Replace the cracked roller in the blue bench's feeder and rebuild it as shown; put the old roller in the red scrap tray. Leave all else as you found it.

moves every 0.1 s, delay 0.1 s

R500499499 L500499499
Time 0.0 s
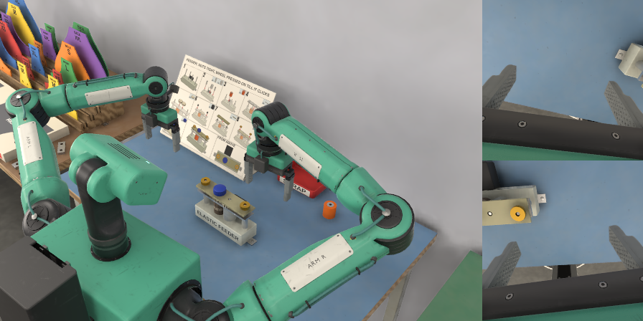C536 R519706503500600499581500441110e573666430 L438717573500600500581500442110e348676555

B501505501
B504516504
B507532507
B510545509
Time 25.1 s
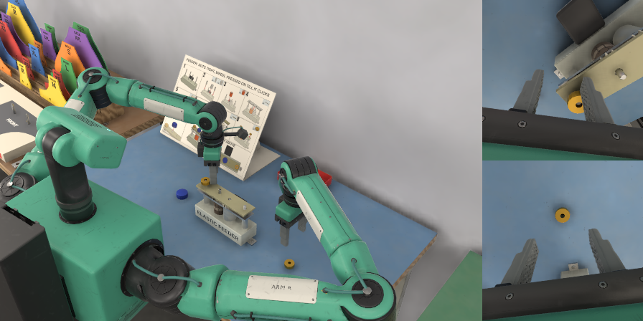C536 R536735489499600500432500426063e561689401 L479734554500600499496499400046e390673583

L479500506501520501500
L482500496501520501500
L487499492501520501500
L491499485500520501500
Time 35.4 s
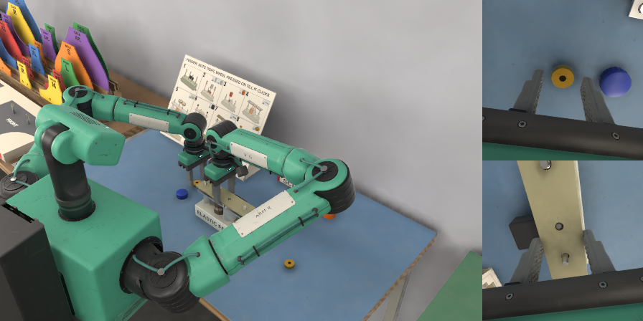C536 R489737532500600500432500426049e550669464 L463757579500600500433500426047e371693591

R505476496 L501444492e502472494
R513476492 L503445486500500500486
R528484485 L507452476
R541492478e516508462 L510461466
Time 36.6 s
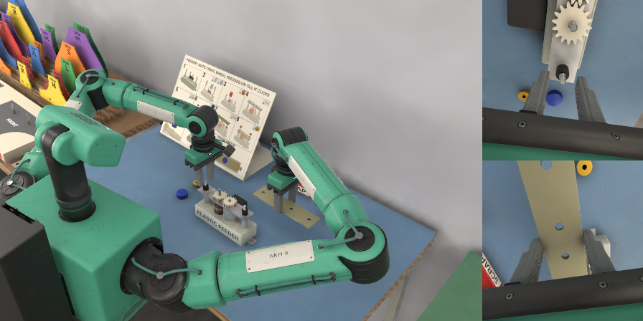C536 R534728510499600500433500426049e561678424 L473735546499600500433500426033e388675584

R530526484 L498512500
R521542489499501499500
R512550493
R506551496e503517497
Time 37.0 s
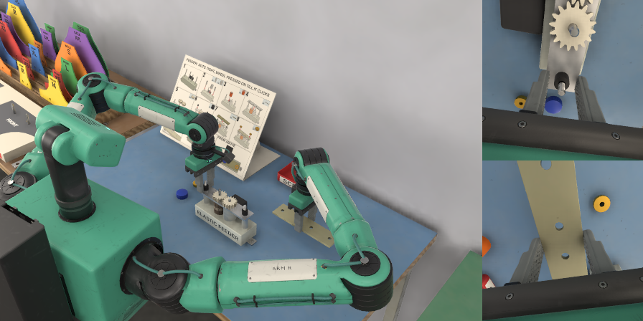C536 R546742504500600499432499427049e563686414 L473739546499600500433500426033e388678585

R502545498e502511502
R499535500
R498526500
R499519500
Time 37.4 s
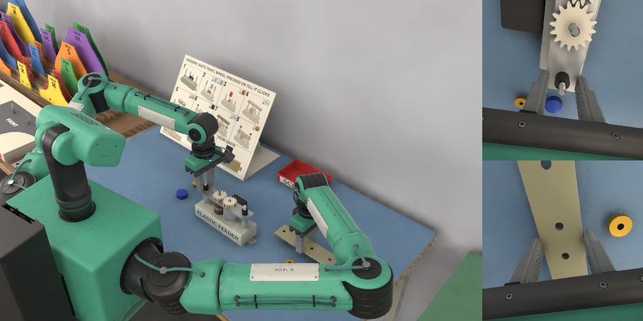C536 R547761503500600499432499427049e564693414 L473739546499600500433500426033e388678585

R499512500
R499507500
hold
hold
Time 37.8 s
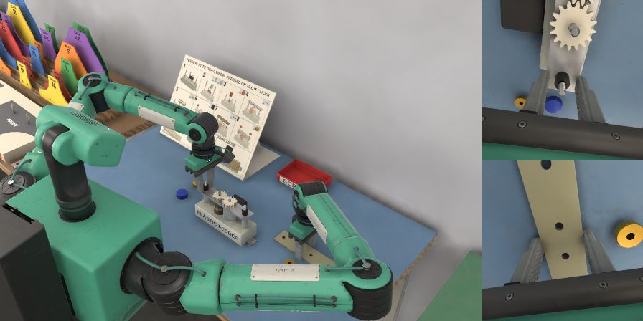C536 R548765503500600500432500427049e564694414 L473739546499600500433500426033e388678585

R499500500 L499500500500500500480
R499501500
hold
hold
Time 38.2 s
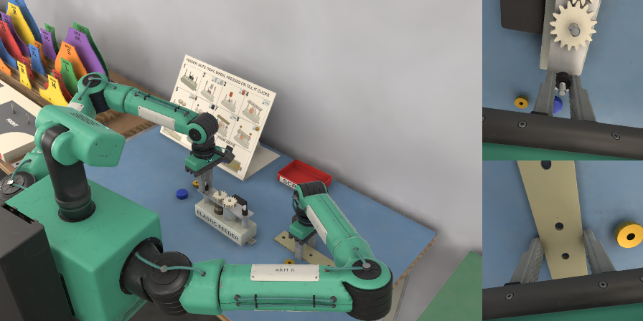C536 R548765503500600500432500427049e564694414 L473739546499600500433499426017e388678585

hold
L499498500500500499495
L499490500
L499481500500500500500
L498474500e499486496
L496472500e495486497
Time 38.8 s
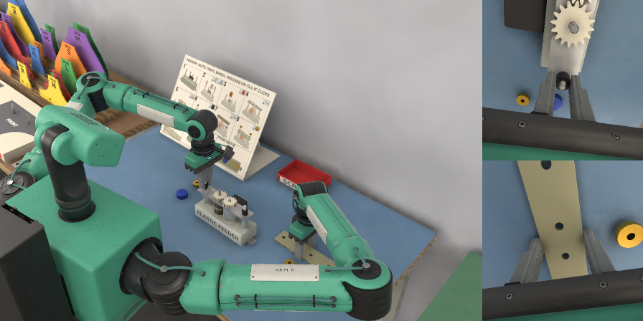C536 R548765503500600500432500427049e564694414 L473734546500600500433500426017e388675584

L484476503e484489501
L470484507e471495506
L457492512e459500510
L450499514e452504510
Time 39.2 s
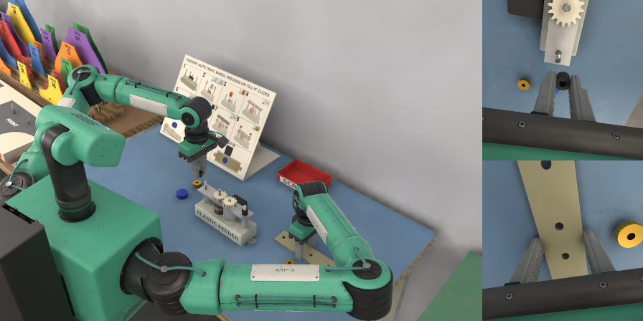C536 R548765503500600500432500427049e564694414 L464726548500600500433500426017e376672586

L451508513e452508509
L456518511
L466532508
L476544506
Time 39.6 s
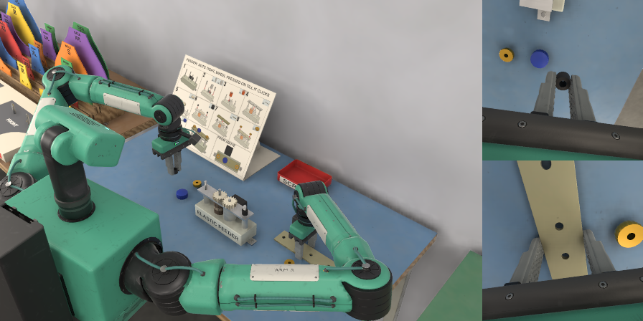C536 R548765503500600500432500427049e564694414 L447729553500600500433500426017e361675588

L486550503e489525507
L492549501e498523505
L497542500e501521505
L498534499e502518504
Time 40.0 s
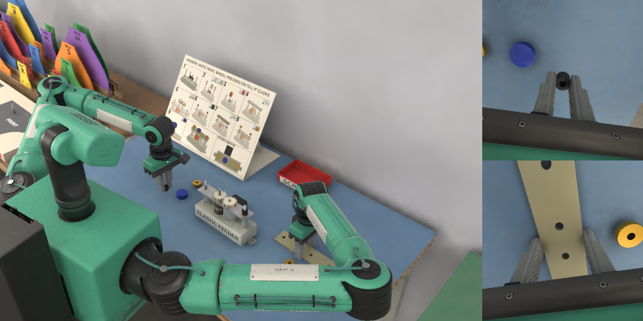C536 R548765503500600500432500427049e564694414 L440752554499600500433499426017e355688591

L499525499
L499519500
L500513500
L499508500
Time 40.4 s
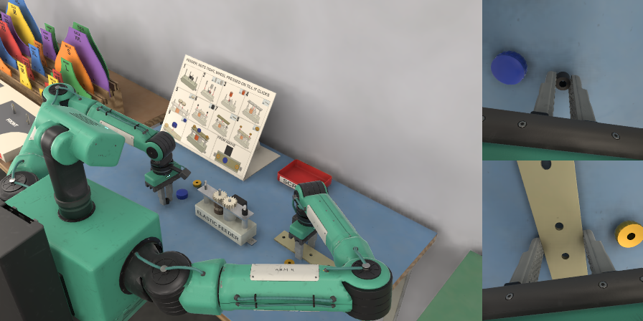C536 R548765503500600500432500427049e564694414 L440761554499600500433500426017e356692592

L499503500
hold
hold
R499501499500499500514 L499500500500500500515
hold
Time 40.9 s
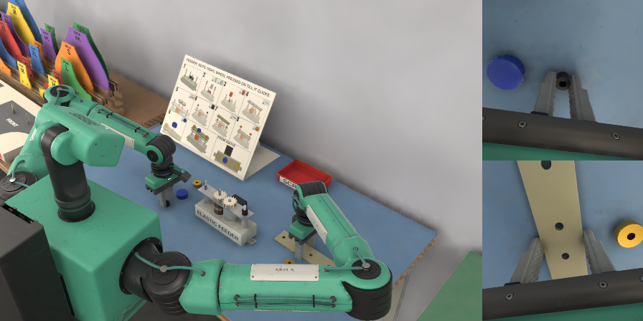C536 R548765503500600500432500427049e564694414 L440764554500600500433500426017e356693592

hold
R498499498 L499497499
R497491498 L499489499
R497480499 L499479500500500500525
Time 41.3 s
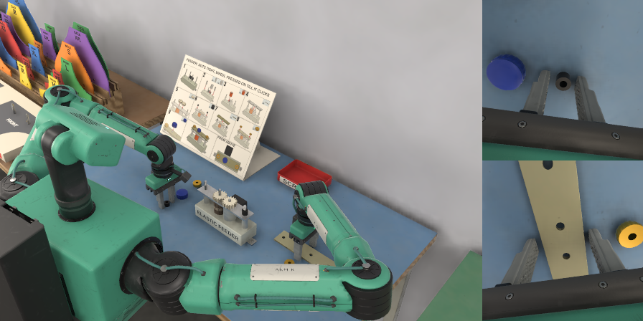C536 R548765503499600499432499426063e564694414 L440764554499600500433500426032e356693592

R497464500 L497465502
R494453501e498484502 L493453505e487477495
R488447503e497480506 L487450510e480475494
R482447506500501500469e498480510 L483454514
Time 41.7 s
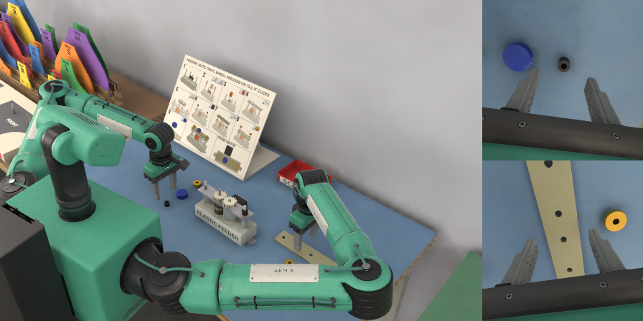C536 R546750503500600500433500426063e563688413 L438747556500600500433500426057e351683590

R473452510e498479517 L484465514
R465460513e497478524 L488477511
R456472515e497480530 L494488506
R450483517e496480534
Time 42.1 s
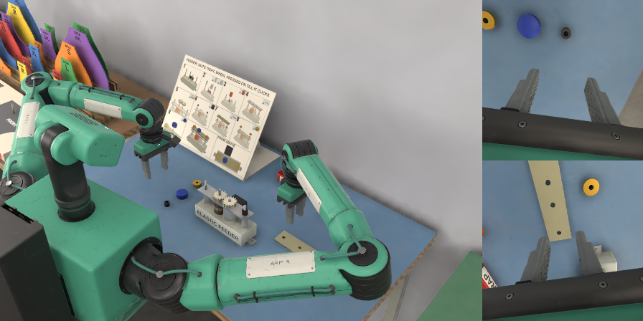C536 R536732507500600500432500427032e562681419 L433735561500600500433500426057e344680588

R447492518e495482539
R447498518e493483541
R452504516
R460508514
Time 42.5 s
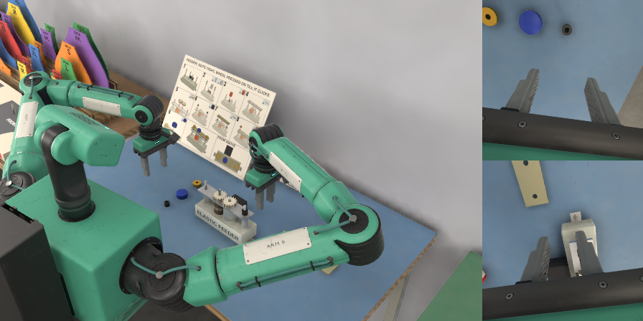C536 R512728515500600499432500427032e558672438 L433734561499600500433499426057e344680588

R475516508
R490523502
R498525499
R500521499e502507503
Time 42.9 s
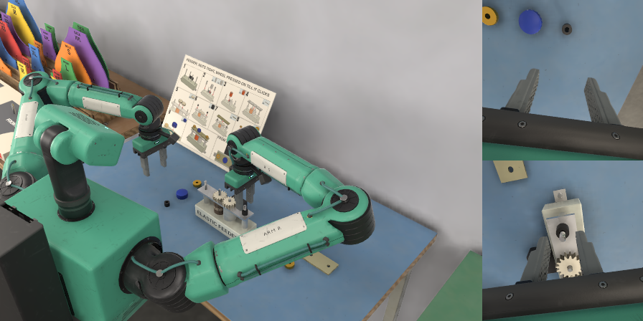C536 R504735518500600499432500427032e558673444 L432734561499600500433499426057e344680588

R500512499
hold
hold
hold
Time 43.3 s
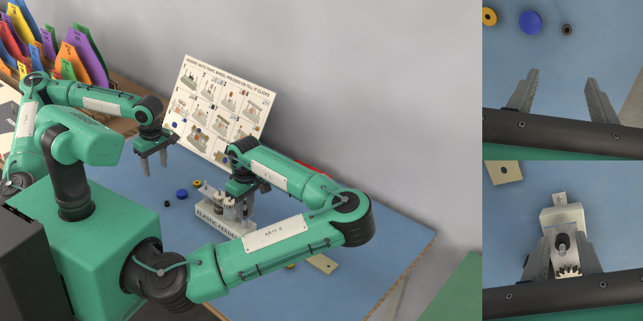C536 R504741518500600499432499427032e558675445 L432734561499600500433499426057e344680588

hold
hold
L500500499
R500499499
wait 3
R499499500500499500480
hold
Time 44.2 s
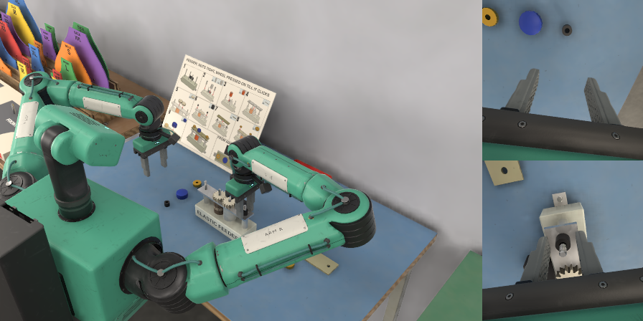C536 R504740518500600499432499427032e558675444 L433734561499600500433499426057e344680588

hold
hold
R500495499 L502495498
R500486499500500500495 L506487496
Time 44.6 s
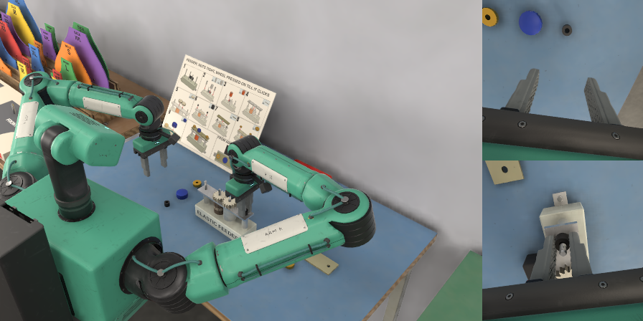C536 R504740518500600499433499426017e558675444 L433734561499600500433499426057e344679588

R500476498 L516483490
R500470498 L531484482
R504474490 L543488477
R510482476 L548494475e555487495
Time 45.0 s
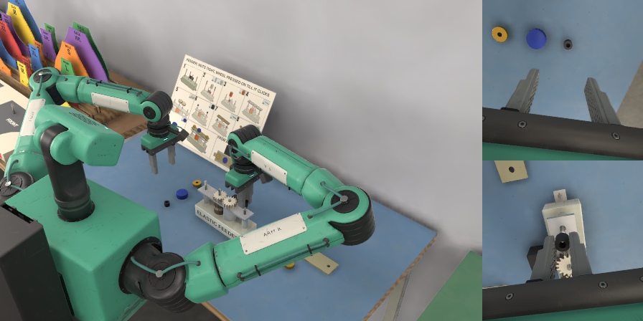C536 R504729517500600499433500426017e558671441 L445727555499600500433499426057e358675588

R517490461 L549497473
R520495452e506511447 L549498472
R521503450 L548499473
R521511451 L548500475
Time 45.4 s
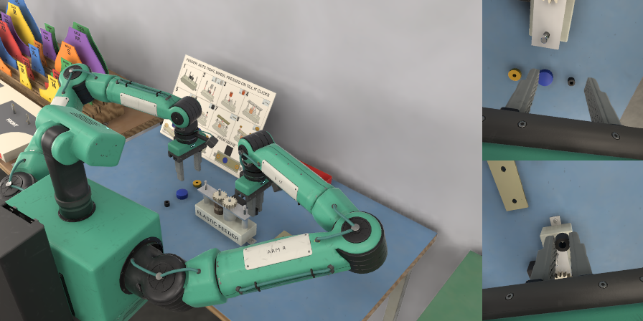C536 R512727501499600500433500426017e560674426 L464727546499600500433499426057e377671585

R519522457 L545502477e548499483
R515535465 L539505479e542500483
R510545476 L527511485
R505550485 L513520493
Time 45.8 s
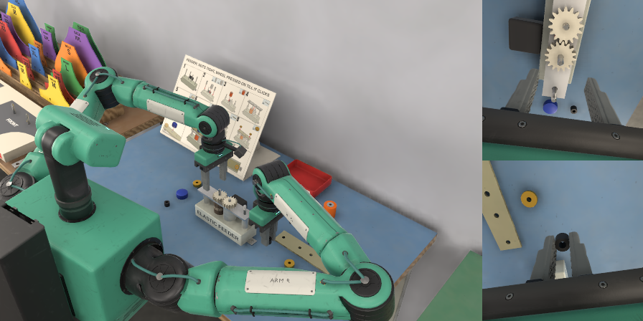C536 R520739485499600500433499426017e561686404 L482729536499600500433499426057e398671579

R502547493 L502525499
R500540497 L498523500
R499531499e501507502 L498515500500500499500
R499524499e501502502 L499507500
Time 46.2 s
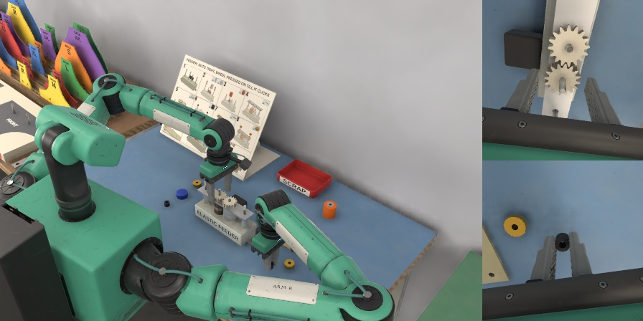C536 R521758482499600499433499426017e561695399 L484738536499600500433499426057e402676579

R499516500e501501503
R498510500e501504504 L498499499
R499506500e501503502
hold
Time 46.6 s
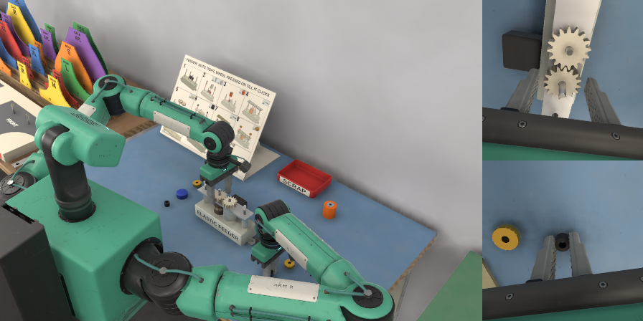C536 R521765482500600499433499426017e562696400 L484739536500600500433500426057e402677579

hold
hold
hold
R499502500500500499515 L499499500500500500480
R499501500
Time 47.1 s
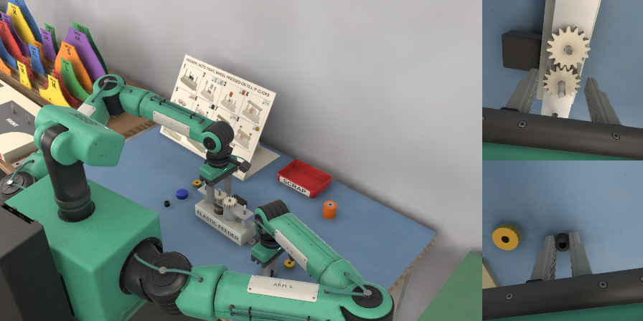C536 R521765482500600499433499426018e562696400 L484739536500600500433500426055e402677579

hold
R499497499
R498489499
R498479500 L499497499
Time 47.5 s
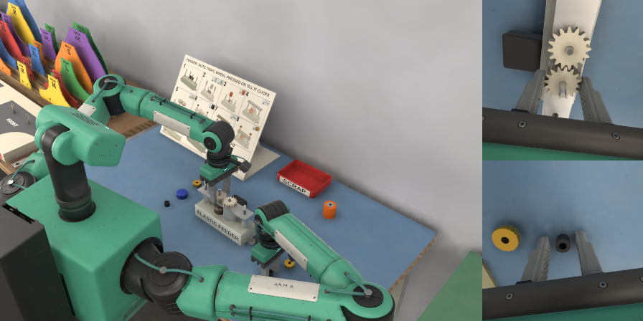C536 R521764481500600499433500426032e562696400 L484739536500600500433500426043e402677579

R498465502 L499490500
R497454503500501500500 L499482500
R494448506e499480508 L498474500e498487496
R491448511500500500525e500475516 L496471502e495485497
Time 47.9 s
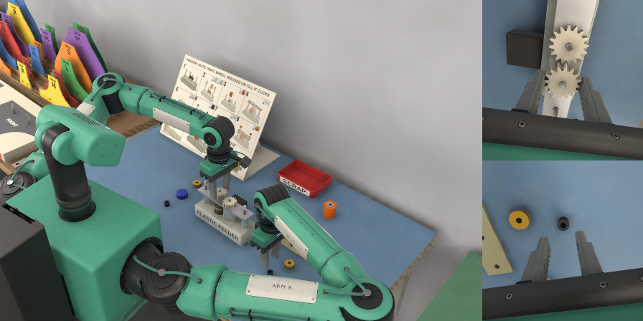C536 R521749483500600500432500427032e561693400 L484734536500600500433500426043e402675578

R486452520e501472529 L487476510e485490503
R481459529e501470540 L477485521e474496511
R476472538e500470550 L467493531e464501516
R473485544e498473556 L462497535e458504517
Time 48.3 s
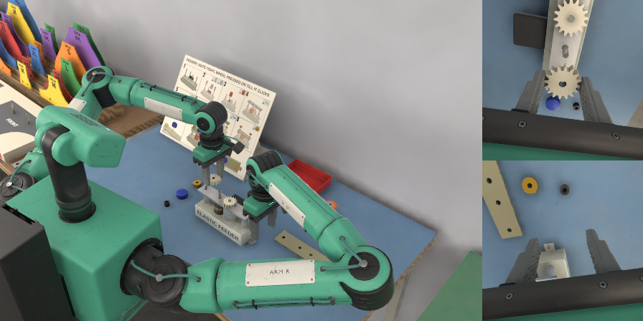C536 R513729494500600500432500426057e561678416 L476726543500600500433500426043e391671581

R471494546e495478559 L460499536e455507516
R471498546e492482559 L460500536e454507514
R471499546e489485558 L460501536e454508511
R472500546e486488556 L460503536e454510509
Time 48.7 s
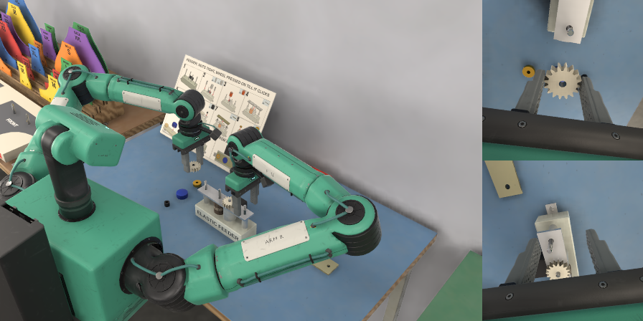C536 R503728512500600499432500427057e558671435 L461726557500600500433500426043e376673586

R475504541e486493549 L462511535e456514508
R479509533e488498540 L464520533
R488517519e494505526 L471531526
R495523506e500510513 L478540520
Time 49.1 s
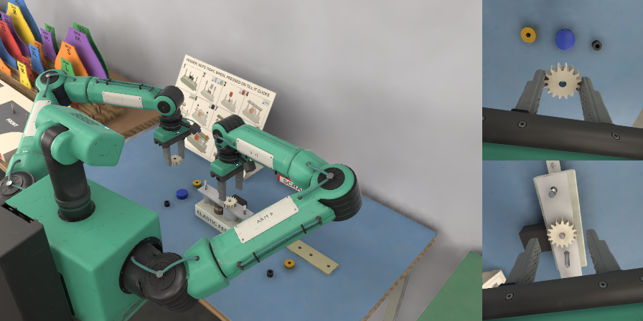C536 R493731528501600499432500426057e552667456 L446732571500600500433500426043e356678589

R500524500e503511505 L486546512
R501520499 L492548506
R500511499 L496542502
L498534500
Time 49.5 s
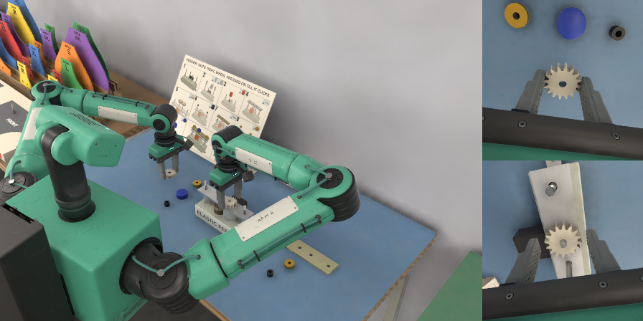C536 R493740529500600499432500427057e552671460 L440754576500600500433499426043e349690591

L499525499
L499518499
L500511499e502504501
L500508499e502502501
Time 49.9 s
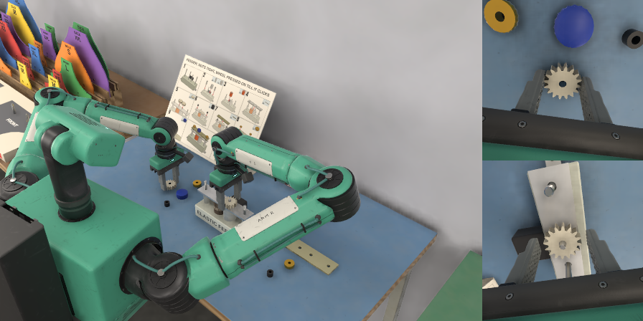C536 R493740528500600500432500427057e552671460 L440762576500600500433500426043e349694592

Le504500500
hold
hold
R500499499
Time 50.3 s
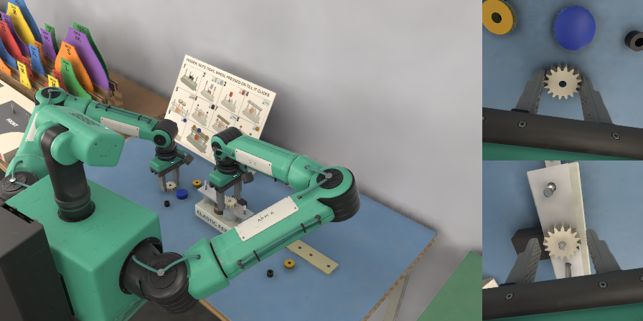C536 R493741528500600500432500427057e552671460 L440764576500600500433500426043e349694592

hold
hold
R500499499500500501480 L500500499500500500514
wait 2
L499497499
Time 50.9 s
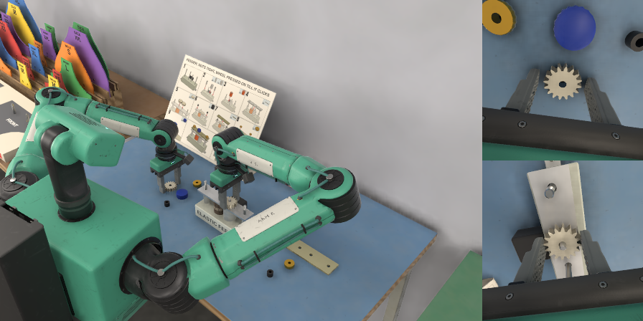C536 R493740528499600499432499427043e553672459 L440764576500600500433500426057e349694592

L499489499
R499498499 L500479499
R499489499 L502465498
R499479499 L503454496
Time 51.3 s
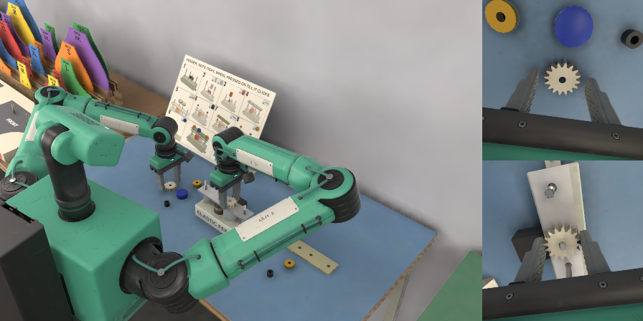C536 R493740528499600499432499427043e553672460 L440760576500600500433500426057e349693591

R500472498 L507448492e508475496
R504471495 L512448487500500500497e515472495
R515478484 L520453480
R528487472 L527461473
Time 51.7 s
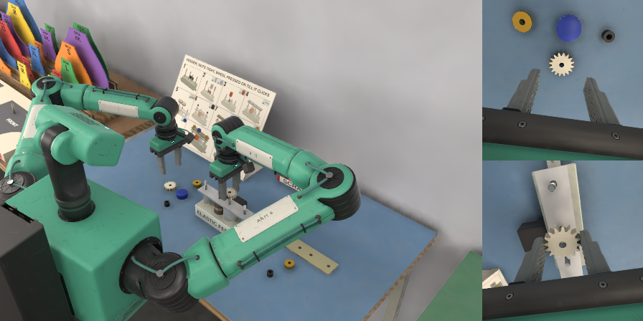C536 R494729527500600500432499426043e553668454 L444737572500600500433500426054e354680589

R537494463e515509451 L534474467
R541498459e514512445 L538484463
R541499458500500499500 L539493462
R541499458 L539497462
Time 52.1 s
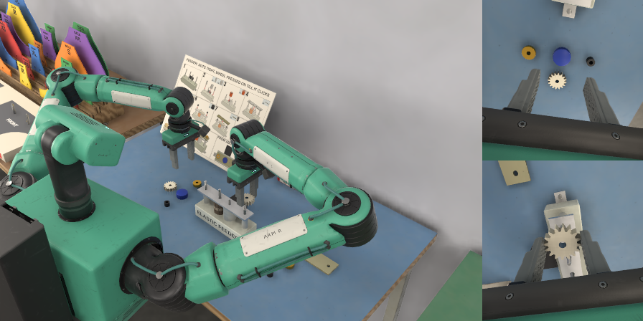C536 R507727514499600500432499426043e558671437 L457728561500600500433500426054e368675588

R540499458 L539499461e550494486
R540500458 L539500461e549493483
R540505459 L538500462e548495481
R538512461 L536501464e546499480
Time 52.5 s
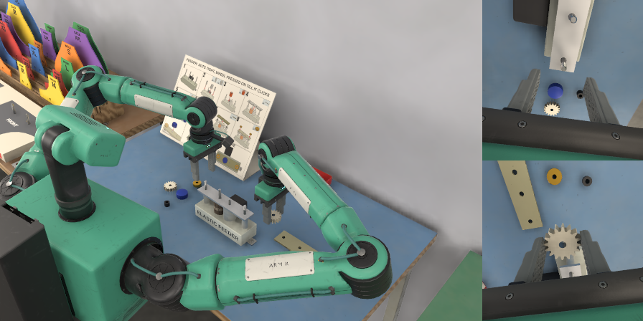C536 R525727497499600500432500426043e561681412 L474727545499600500433499426054e389671582

R534524466 L528507472e536503484
R528536471 L519514481
R519546480499500499500 L508522491
R511550487 L501526497
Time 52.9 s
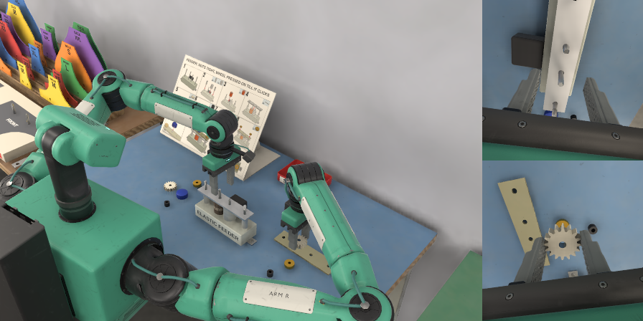C536 R542740481499600500432500426043e559696390 L488731532499600500433499426054e406673576

R505547494 L498525500
R502540497 L498520500
R500530499 L499511500
R499522500
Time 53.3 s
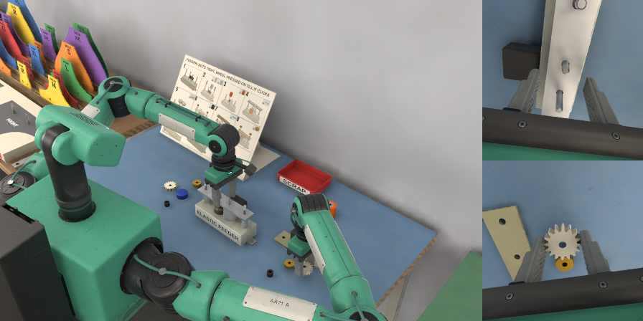C536 R544757479500600499432499426043e558700388 L488741532500600500433500426054e407678577

R498514500
R498508500 L498499500
R499504500
R499501500
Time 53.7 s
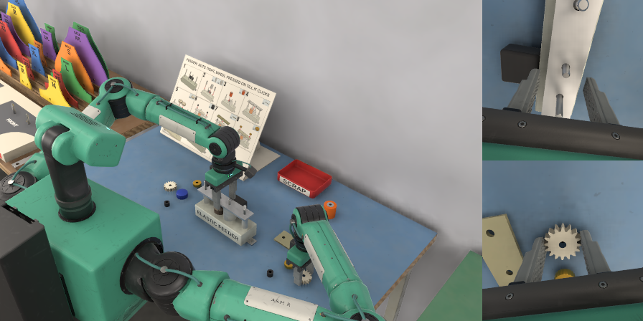C536 R544765479500600500432500426043e558701388 L488742532500600500433500426054e407678577

hold
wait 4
L498499500
hold
hold
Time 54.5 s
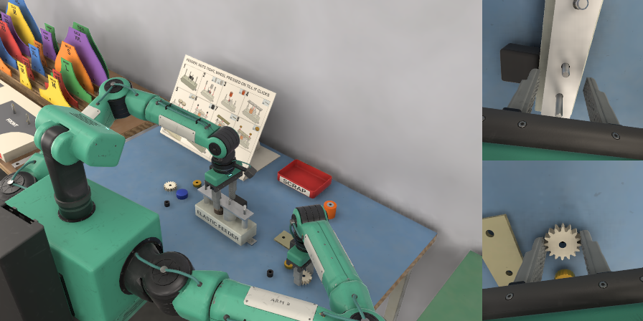C536 R544765479500600499432499426043e558701388 L488742532500600500433500426054e407678577

L499499500
R499501500500500500515 L499499500500500500480
hold
R499499500
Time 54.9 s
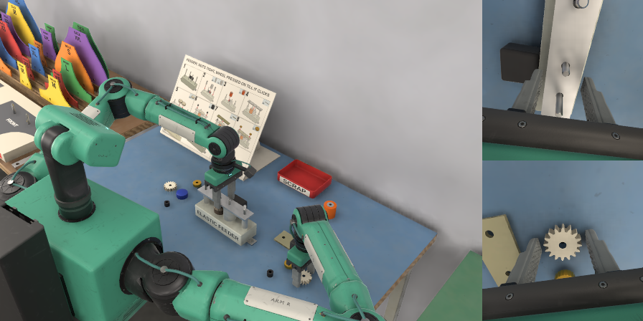C536 R544765479500600499432499426058e558701388 L488742532500600500433500426040e407678577

hold
R498496500
R498489500 L499499500500500500494
R499480500e500494500 L499497500
